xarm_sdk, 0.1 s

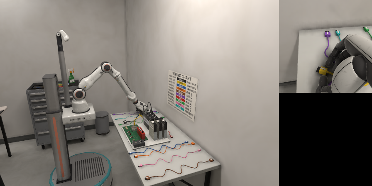R 733 87 6, 11 47 -87, 88 -46 -14, 16, tips 24 40 155, 24 93 156, 9 62 105, -14 57 94, -30 55 85. Base. Camera 62 -1672 814, 33 90 -29, 94 -35 -1
arm.set_servo_cartesian([733.0, 86.5, 5.5, -170.7, -27.6, 58.0])
arm.set_gripper_position(99)
arm.move_thumb(24.4, 40.4, 154.6)
arm.move_index(24.2, 93.3, 156.4)
arm.move_middle(8.9, 61.8, 105.4)
arm.move_ring(-14.0, 57.0, 93.9)
arm.move_little(-30.0, 55.1, 85.1)
base.move(0.0, 0.0, 0.0)

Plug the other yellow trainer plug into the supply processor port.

arm.set_servo_cartesian([733.5, 86.2, 6.1, -170.7, -27.5, 58.0])
arm.set_gripper_position(100)
arm.move_thumb(24.5, 40.3, 155.0)
arm.move_index(24.0, 92.9, 156.2)
arm.move_middle(8.9, 62.0, 105.8)
arm.move_ring(-14.1, 57.8, 93.3)
arm.move_little(-29.6, 55.2, 85.1)
base.move(-0.2, 0.0, 0.0)
